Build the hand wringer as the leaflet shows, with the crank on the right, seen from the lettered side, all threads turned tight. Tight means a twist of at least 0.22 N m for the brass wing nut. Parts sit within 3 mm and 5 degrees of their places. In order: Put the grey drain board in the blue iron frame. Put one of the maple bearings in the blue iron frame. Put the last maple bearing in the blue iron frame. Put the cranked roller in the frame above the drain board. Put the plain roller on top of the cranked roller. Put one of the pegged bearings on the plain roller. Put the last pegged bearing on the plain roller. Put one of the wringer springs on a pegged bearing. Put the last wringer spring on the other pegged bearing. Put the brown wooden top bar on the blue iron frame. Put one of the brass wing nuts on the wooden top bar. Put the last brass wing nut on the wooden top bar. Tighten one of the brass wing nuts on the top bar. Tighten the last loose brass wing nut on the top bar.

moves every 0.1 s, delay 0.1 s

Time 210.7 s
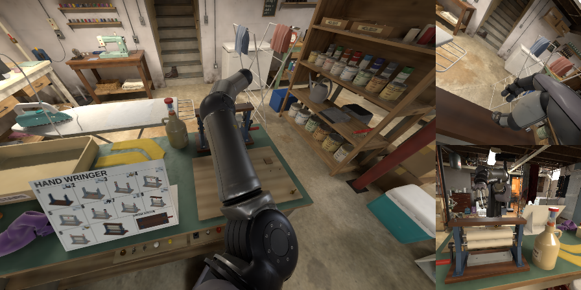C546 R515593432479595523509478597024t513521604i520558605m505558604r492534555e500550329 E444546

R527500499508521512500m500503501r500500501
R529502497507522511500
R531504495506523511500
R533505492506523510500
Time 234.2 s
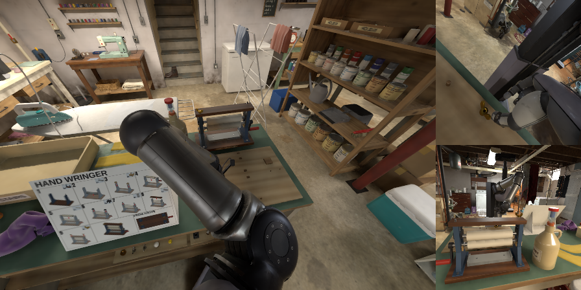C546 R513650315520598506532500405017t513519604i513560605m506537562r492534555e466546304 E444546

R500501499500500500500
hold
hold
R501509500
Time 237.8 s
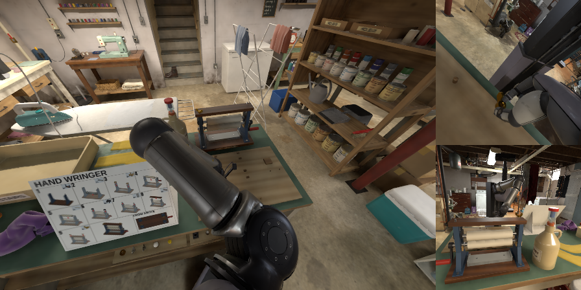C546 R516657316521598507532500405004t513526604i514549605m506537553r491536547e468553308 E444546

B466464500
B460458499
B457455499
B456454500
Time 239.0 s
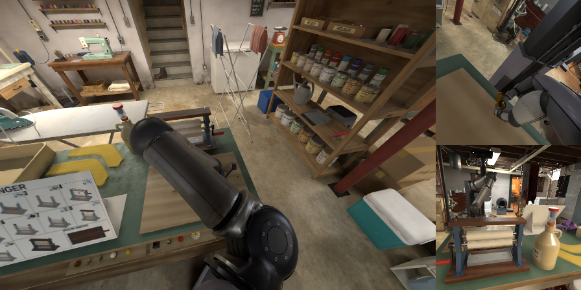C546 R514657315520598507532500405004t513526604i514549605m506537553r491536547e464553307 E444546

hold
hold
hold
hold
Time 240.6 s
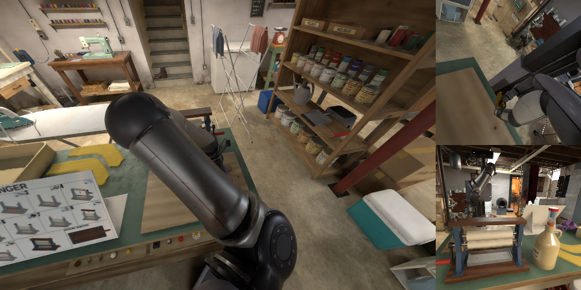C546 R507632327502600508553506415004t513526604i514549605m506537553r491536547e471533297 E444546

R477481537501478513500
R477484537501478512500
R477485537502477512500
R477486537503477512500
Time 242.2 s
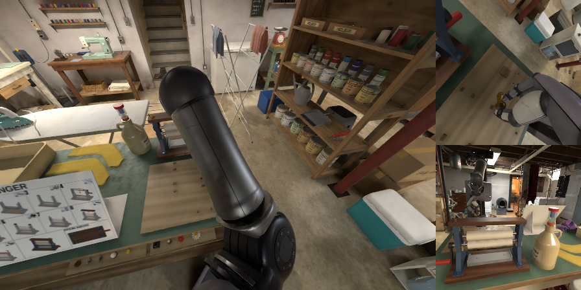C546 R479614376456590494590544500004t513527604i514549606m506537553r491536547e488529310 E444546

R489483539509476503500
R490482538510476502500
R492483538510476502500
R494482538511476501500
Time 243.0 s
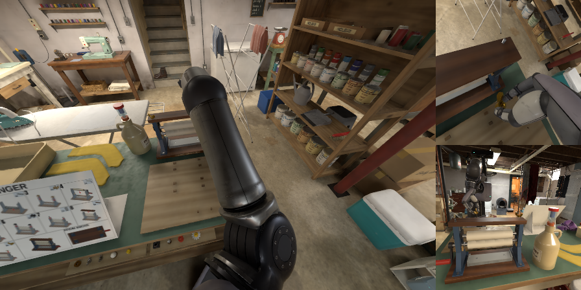C546 R473604400457590489574542553004t513527604i514549606m506537553r491536547e494537320 E444546

R504482536514478495500
R507482535514479495500
R509483534514479494500
R511485532514481493500
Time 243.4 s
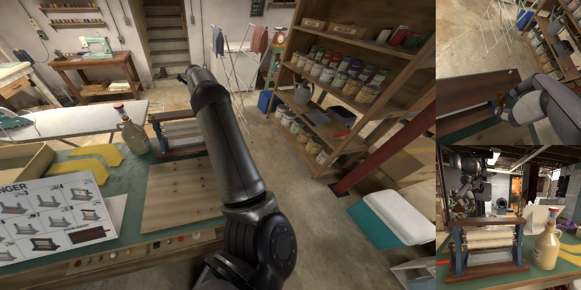C546 R475599412464593492560530574004t513527604i514549606m506537553r491536547e497542324 E444546

R512489529513483492500
R513493525512485492500
R512496520511488493500
R511500517509490494500
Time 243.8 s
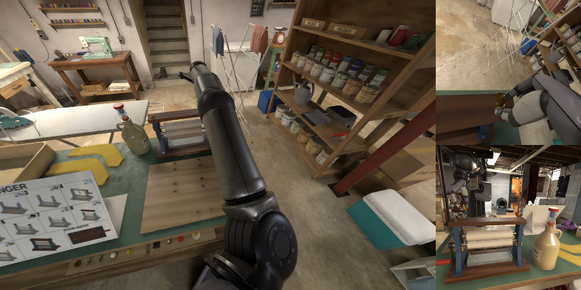C546 R478595422472596499545515588004t513527604i514549606m506537553r491536547e499547328 E444546

R511504514508491494500
R509510511507493495500
R507515507505495496500
R504513503
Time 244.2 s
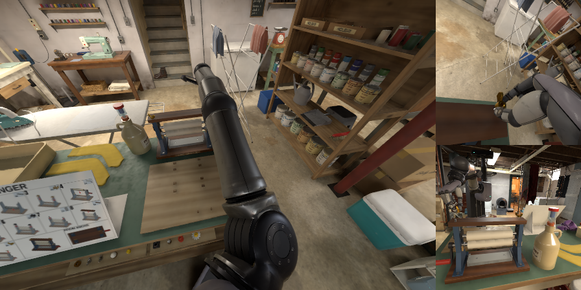C546 R482596428478598505536503593004t513527604i514549606m506537553r491536547e501550330 E444546

R502508501
hold
hold
hold
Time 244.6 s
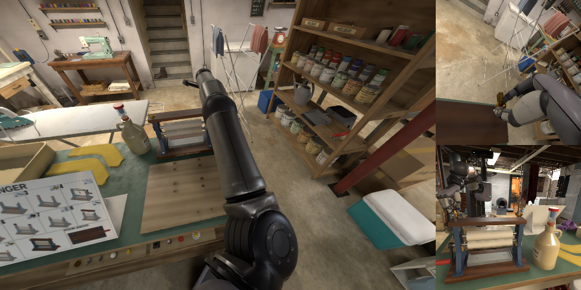C546 R483600429480598506534501594004t513527604i514549606m506537553r491536547e501551330 E444546

R502502498
R503505498
R503506498
R502506498
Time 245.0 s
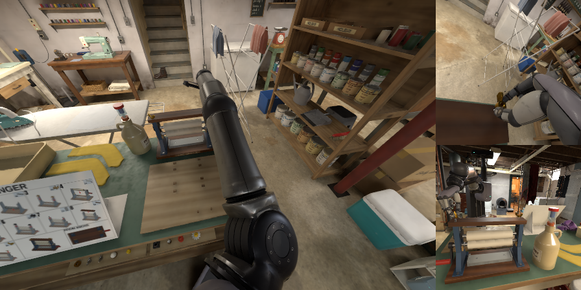C546 R483601429480598507534501594004t513527604i514549606m506537553r491536547e501551330 E444546

R501505498
R500505499
R500505499
R500504499
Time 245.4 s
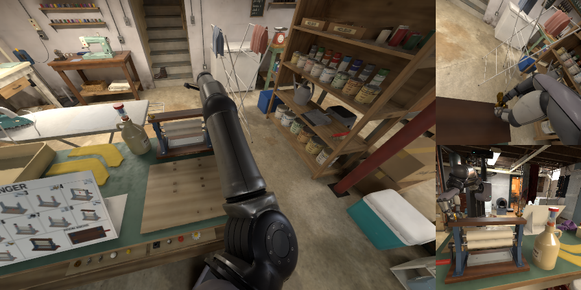C546 R484603429480598507534501594004t513527604i514549606m506537553r491536547e501552330 E444546

R500503498
R500501498
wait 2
Rt501506498i501494498
Rt500501500i500500501
Rt500498500i500502500
Rt500497500i500503500
Rt500496500i500503499
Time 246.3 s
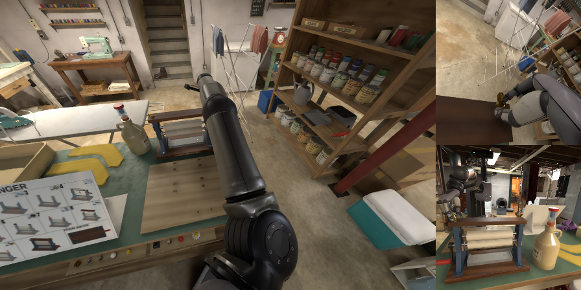C546 R484604429480598507534501594006t513525604i514550606m506537553r491536547e501552331 E444546

Rt500493500i499509499m500500502r500499502
Rt500496500m500500505r500499504
R500498498t500498500i499506500m500499506r500499504
Rm500499506r500499505
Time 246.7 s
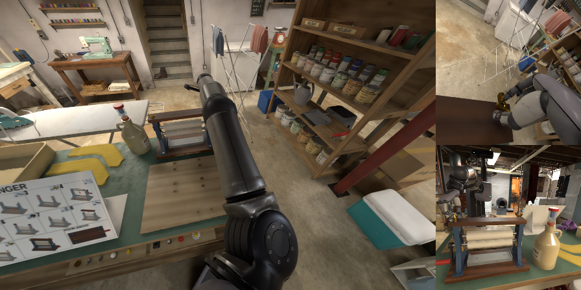C546 R484604429480598507534501594015t513520604i513557605m506537555r492535549e501552330 E444546

Rm499500505r500499504
Rr500499504
Rr500500502
Rm500500501
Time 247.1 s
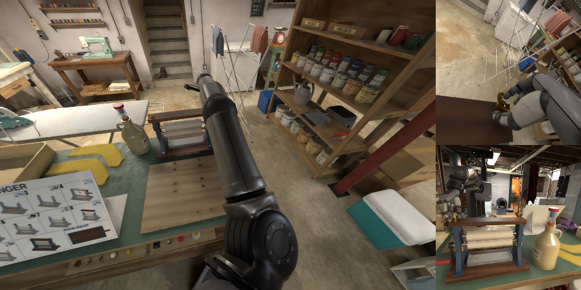C546 R484604429480598507534501594016t513520604i513560605m505537561r492533555e501552330 E444546

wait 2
R500492499500500499500
R500485499
R501476498
R501471498
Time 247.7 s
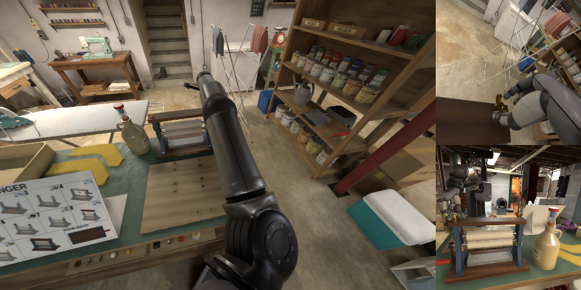C546 R484602429481598507534500594016t513520604i513560605m505536562r492534555e501552330 E444546

R501472497
R500477498501499499500t500504500i500496500
R496486498503499497500i500495500
R492493498505498495500t500504500i500495500
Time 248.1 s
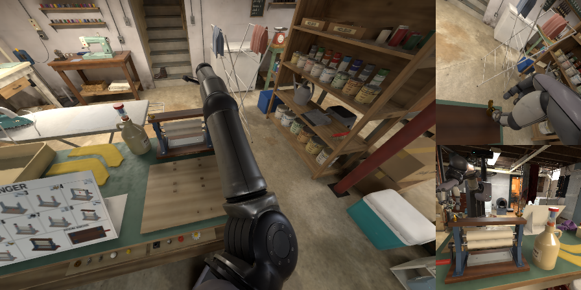C546 R484594429481598507534500594014t513521604i513558605m505536562r492534555e502550330 E444546

R489499497508498493500t500504500i500495500
R487502496510497492500i500496500
R489503496511497491500t500501500i500498500
R492503495511497492500t500506499i501492498
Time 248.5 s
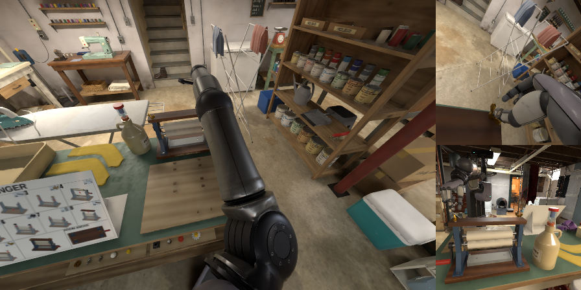C546 R481594429488598515531490594007t513525604i513553606m505536562r492534555e498547327 E444546

R495501495510497493500t500502500i500499500
R497500495509497494500t500507498i501492497m500500499
R499499495508498495500t500499501i500503501m500500501
R500500494508498495500
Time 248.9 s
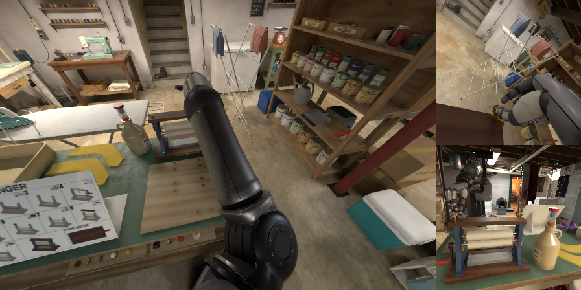C546 R479595428495597525527477594000t513530603i514547604m505536562r492534555e492543323 E444546

R500501494507498496500m500500501
R501503494507498496500i499502500
hold
hold
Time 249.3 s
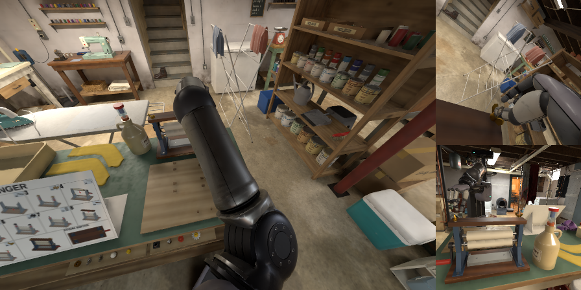C546 R479595427499595532524469592004t513527605i513551605m505536563r492534555e488542320 E444546

hold
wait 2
Rt503501500i500504501
Rt523510497i499520501m499501512r500499506
Rt538526487i501544495m498526538r499507528
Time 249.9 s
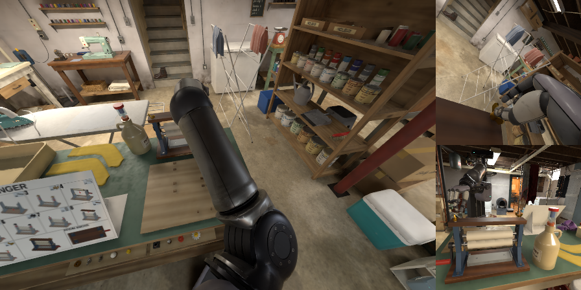C546 R479596427499594533523468592004t513527605i513552605m505536563r492534555e486542319 E444546

Rt539540473i507560480m498570537r496541545
Rt520547464i507548479m499586514r494578529
Rt499540466i505526483m500568490r495579503
Rt492524479i505509493m501531484r497552485
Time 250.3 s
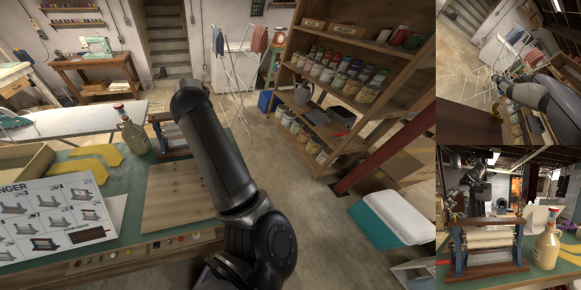C546 R479596427499594533523468592026t557562583i517609593m503594606r489566601e486542319 E444546

Rt494509493i502499501m501507494
Rt499495504i497481514m500484509r500497502
Rt495482511i493453523m499443513r502464515
Rt485470511i494436516m501419486r504427500
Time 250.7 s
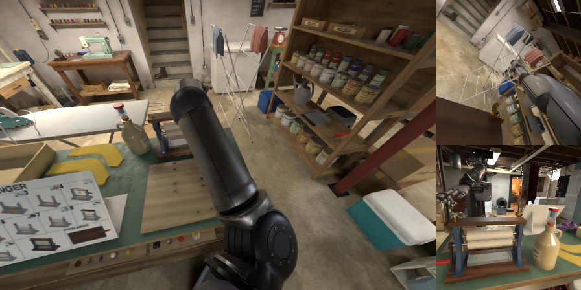C546 R479596427499594533523468592019t551584564i520612591m504621593r486617587e486542319 E444546

Rt474462502i498444505m502431465r505426469
Rt474467494i500465498m503465462r505451455
Rt482478495
Rt492490497i500498499m500498493
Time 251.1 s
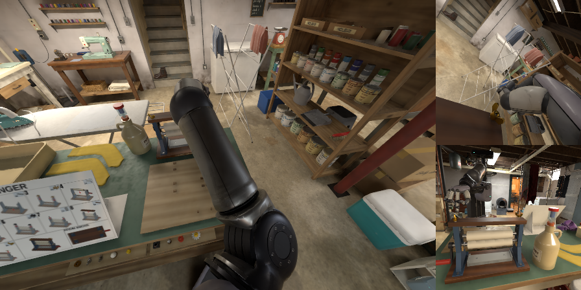C546 R479596427499594533523468592000t528549572i514546606m505538572r491536569e486542319 E444546

Ri500497499m500500495
R500502498t499499499i500497499
R501508498t499499499i500499500m500500498
R501513498t499499499i500499500
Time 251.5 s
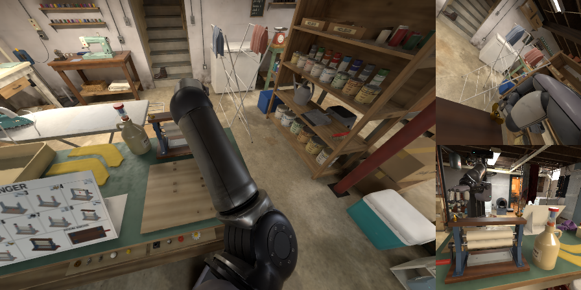C546 R479596427499594533523468592000t520538569i514541605m505537563r492534556e486542319 E444546

R501515498t499499499
R500514499t498500499
R500513499
R500510501
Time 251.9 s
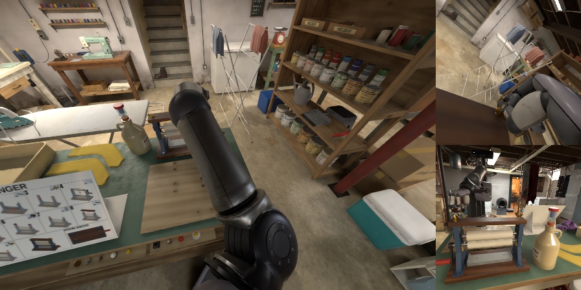C546 R480600427499594533523468592000t519537568i514540605m505537563r492534556e485544320 E444546

R500506505
R500502509
R502500512
R506499511
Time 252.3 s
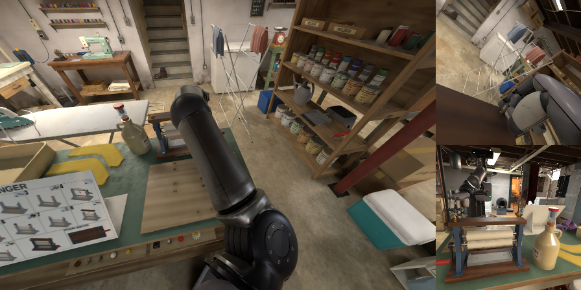C546 R480603429499594533523468592000t517537567i515540604m505537563r492534556e485546321 E444546

R510499510
R513499506
R514499503
R515499500
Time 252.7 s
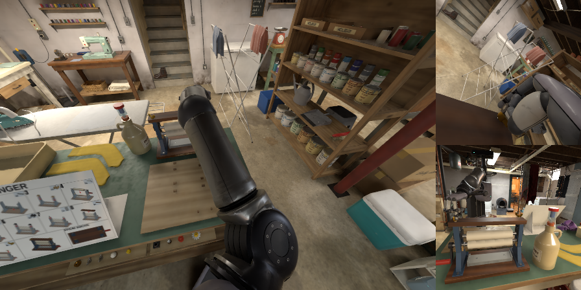C546 R482603432499594533523468592000t517537567i515538604m505537563r492534556e489549324 E444546

R515499496
R514499492i499503501
R513499489i499504501
R510499487
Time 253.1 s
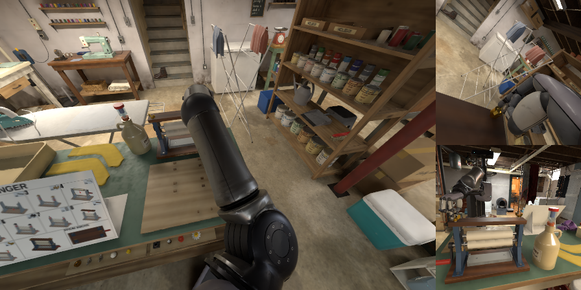C546 R486603432499594534523468592000t517537567i515539604m505537563r492534556e490547324 E444546

R507498485
R503499484i499503501
R498499483i500502501
R495499485i500502501
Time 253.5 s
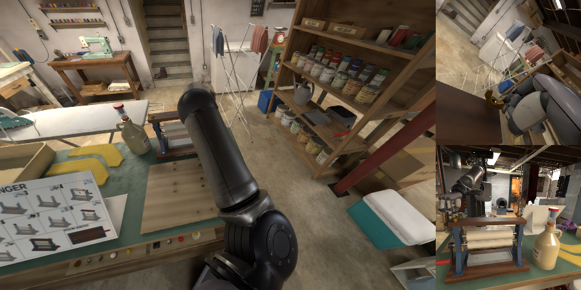C546 R488604428499594534523468592000t517537567i514541605m505537563r492534556e489544321 E444546

R491498487i500499500
R488498491i500498499
R486499494
R485499498i501494498
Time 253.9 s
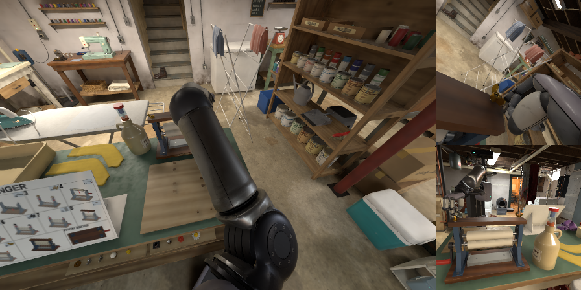C546 R486604425500594533523468592000t517537567i513546606m505537563r492534556e485542319 E444546

R484498502
R483498507i501494498
R484499510
R488499512i500501501
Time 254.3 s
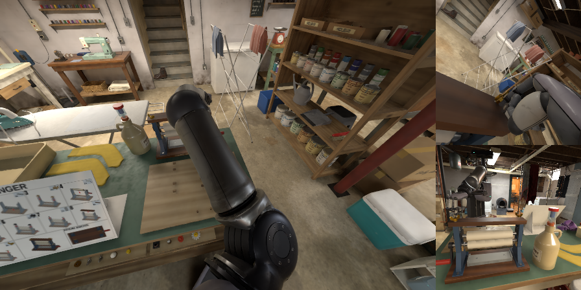C546 R482603425500594533523468592000t517537567i514541605m505536563r492534556e483544319 E444546

R492499514i500502501
R498499514i500502501
R503500514i500500501
R508500511
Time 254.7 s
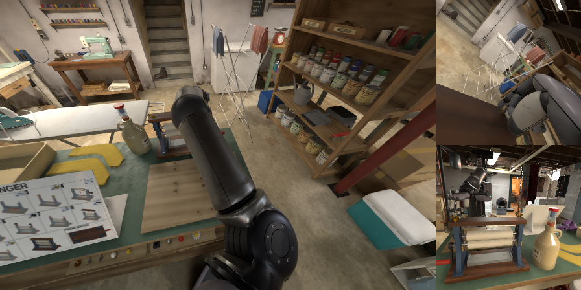C546 R480603429500594533523468592000t517537567i515538604m505536563r492534556e486547322 E444546

R511499509
R514499505i499502501
R515499501
R515499496i499502501
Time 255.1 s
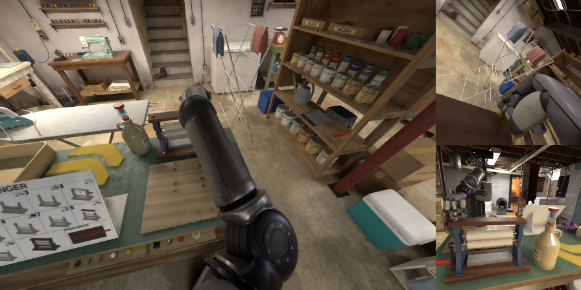C546 R482604433499594533523468592000t517537567i515536603m505536563r492534556e489549324 E444546

R515499493i499504501
R513499490i499504501
R512499488i499503501
R508499485i499504501
